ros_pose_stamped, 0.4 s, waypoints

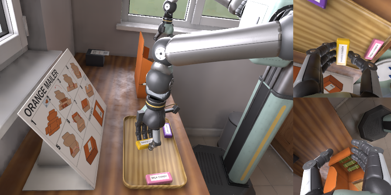R 502 -240 977, 1 -1 -100, -94 34 -1, 47, tips 0 -33 145, 23 32 147, 0 32 147, -23 32 146. L 525 474 864, 1 0 -100, -47 88 0, 27, tips 0 23 145, 23 -21 147, 0 -22 146, -23 -22 147. Base. Camera 549 971 1336, 1 -85 -52, -99 -8 12
right_pose: {position: {x: 0.5020, y: -0.2404, z: 0.9768}, orientation: {x: -0.574, y: 0.819, z: -0.006, w: 0.001}}
right_gripper: {position: 0.0473}
right_thumb: {thumb_x: 0.0000, thumb_y: -0.0331, thumb_z: 0.1446}
right_index: {index_x: 0.0230, index_y: 0.0318, index_z: 0.1466}
right_middle: {middle_x: 0.0000, middle_y: 0.0319, middle_z: 0.1467}
right_ring: {ring_x: -0.0230, ring_y: 0.0325, ring_z: 0.1464}
left_pose: {position: {x: 0.5253, y: 0.4739, z: 0.8643}, orientation: {x: -0.241, y: 0.971, z: -0.001, w: 0.005}}
left_gripper: {position: 0.0272}
left_thumb: {thumb_x: 0.0000, thumb_y: 0.0230, thumb_z: 0.1448}
left_index: {index_x: 0.0230, index_y: -0.0214, index_z: 0.1471}
left_middle: {middle_x: 0.0000, middle_y: -0.0219, middle_z: 0.1464}
left_ring: {ring_x: -0.0230, ring_y: -0.0218, ring_z: 0.1467}
base: {forward: 0.0000, left: 0.0000, turn_left: 0.000}

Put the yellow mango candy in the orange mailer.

right_pose: {position: {x: 0.5021, y: -0.2413, z: 0.9765}, orientation: {x: -0.574, y: 0.819, z: -0.005, w: 0.001}}
right_gripper: {position: 0.0477}
right_thumb: {thumb_x: 0.0000, thumb_y: -0.0335, thumb_z: 0.1447}
right_index: {index_x: 0.0230, index_y: 0.0319, index_z: 0.1465}
right_middle: {middle_x: 0.0000, middle_y: 0.0320, middle_z: 0.1471}
right_ring: {ring_x: -0.0230, ring_y: 0.0330, ring_z: 0.1463}
left_pose: {position: {x: 0.4968, y: 0.3341, z: 0.8702}, orientation: {x: -0.030, y: 0.999, z: 0.009, w: 0.011}}
left_gripper: {position: 0.0123}
left_thumb: {thumb_x: 0.0000, thumb_y: 0.0090, thumb_z: 0.1404}
left_index: {index_x: 0.0230, index_y: -0.0125, index_z: 0.1448}
left_middle: {middle_x: 0.0000, middle_y: -0.0158, middle_z: 0.1448}
left_ring: {ring_x: -0.0230, ring_y: -0.0137, ring_z: 0.1447}
base: {forward: 0.0000, left: -0.0001, turn_left: 0.000}
